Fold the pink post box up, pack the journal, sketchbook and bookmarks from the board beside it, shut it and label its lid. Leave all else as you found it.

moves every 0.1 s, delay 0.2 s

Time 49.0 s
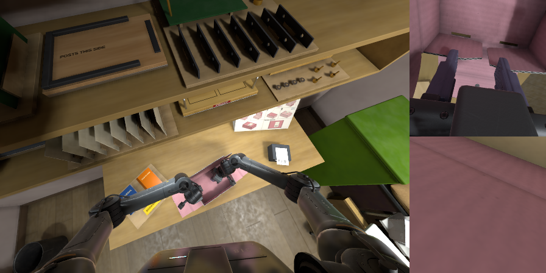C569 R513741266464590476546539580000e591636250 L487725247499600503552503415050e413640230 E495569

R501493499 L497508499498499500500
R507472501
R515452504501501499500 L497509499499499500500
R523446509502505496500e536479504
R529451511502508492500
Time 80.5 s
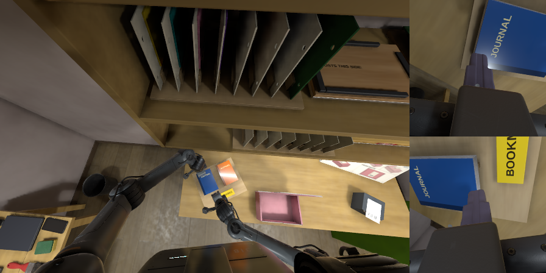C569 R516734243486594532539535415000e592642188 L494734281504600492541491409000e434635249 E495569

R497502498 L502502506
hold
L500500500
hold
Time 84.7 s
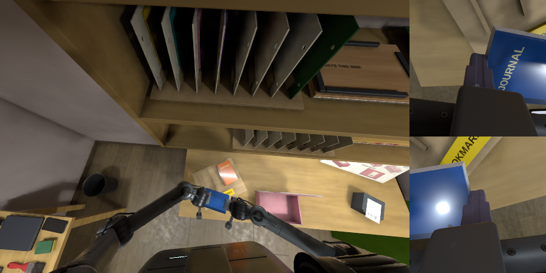C569 R538726229495600500598505479000e615631196 L498725238505600500598495480000e418647210 E495569

hold
L512497498
hold
hold
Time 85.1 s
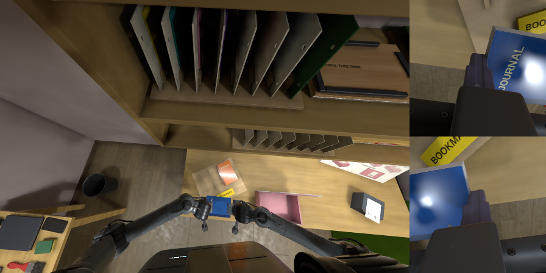C569 R540725226495600500599505491000e618630197 L500725230504600501600496492000e418647207 E495569

hold
B500499500
B499495498
B498486496
B498475493
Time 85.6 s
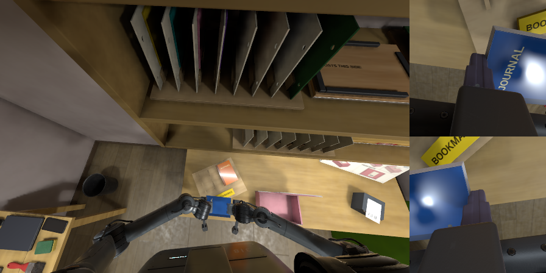C569 R540725226495600500599505491000e618630197 L500725230504600500600496492000e418647208 E495569

B497464490
B496455487
R489496501501499505500 B495448485
B494442484
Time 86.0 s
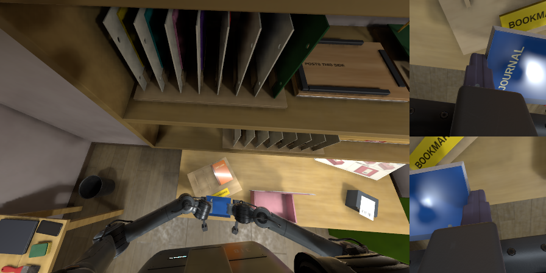C569 R540725226495600500599504491000e621630197 L499725230504600500600496492000e421647208 E495569

R488497502 B493438483
B493436482
B493435481
B493436481
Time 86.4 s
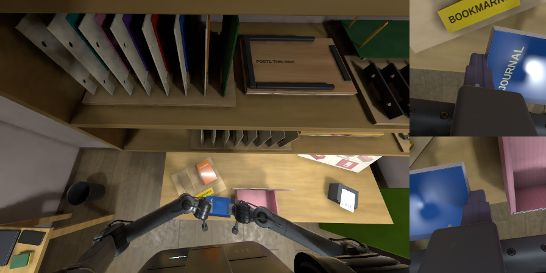C569 R540725226495600500600505492000e622630197 L500725230504600500600496492000e422647208 E495569

L513496498 B494439482
B495444484
B495450486
B496458488
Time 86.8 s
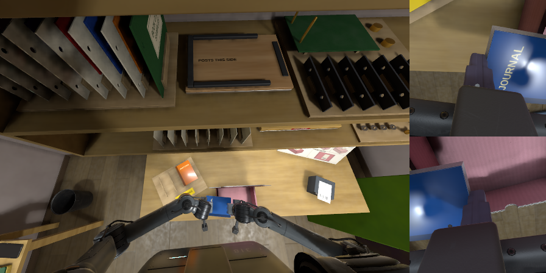C569 R541725226495600500600505492000e621630197 L500725230504600500600496492000e421647207 E495569

B497467491
B498478494
B499489497
hold
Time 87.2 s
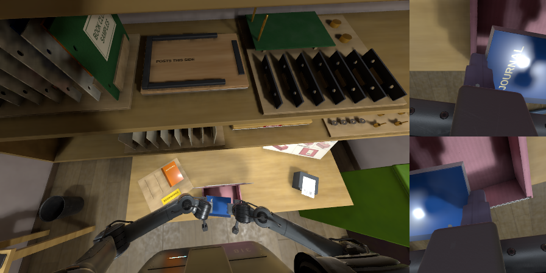C569 R541725227495600500600505492000e619630197 L500725230504600500600496492000e419647207 E495569

hold
hold
hold
hold
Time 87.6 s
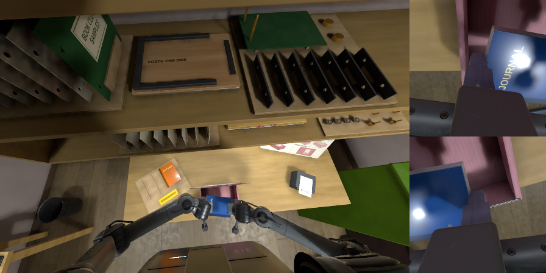C569 R540725226495600500600505492000e618630198 L500725230504600500600496492000e418647207 E495569

R494504516501495505500 L519504507500495495500
R500513529501490505500 L525513514500489495500
R498523527501490504500 L524523513499489495500
R492531514500492504500 L518530504499492495500
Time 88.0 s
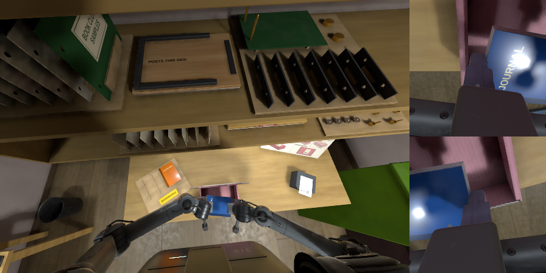C569 R542727231495600500600505497000e617631199 L502728232504600500600496497000e420647210 E495569

R487532504 L513531498
R488528501501498504500 L513526501500499496500
R488520500 L514518501e511501510
R488514499 L513512501
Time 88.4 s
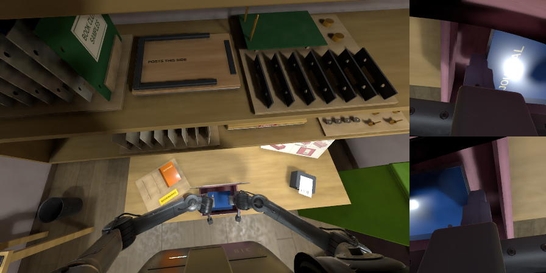C569 R544741236495600499600505506000e612635204 L504742234505600501600495507000e424648214 E495569

R487511500 L513509501
R487510499 L512508501
R489506499 L510505501
R493503499 L508501500
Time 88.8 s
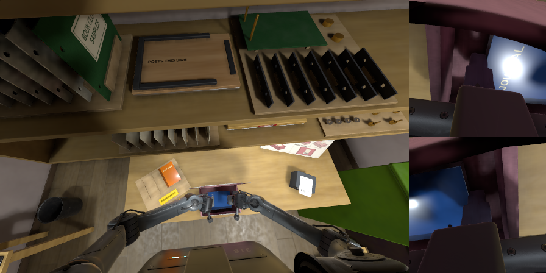C569 R544748237495600499600505507000e609637205 L504749234504600501600496507000e427648216 E495569

R499504499 L502500500
R504502500 L497498499
R504492500e510494501 L496489500
R503478499e514490500 L497478500
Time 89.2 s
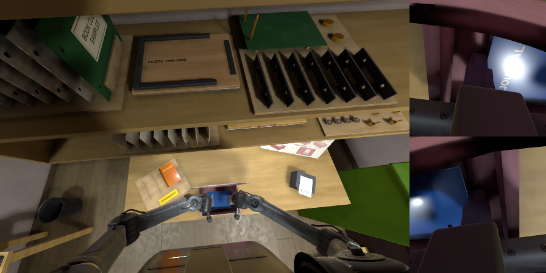C569 R545749237492600499599508507000e610637205 L503750234507600501600493507000e425647216 E495569

R501464497 L500465498
R500454493 L500455493e486498486
R501451488 L501451488e489499479
R502454486 L502454486e495501474
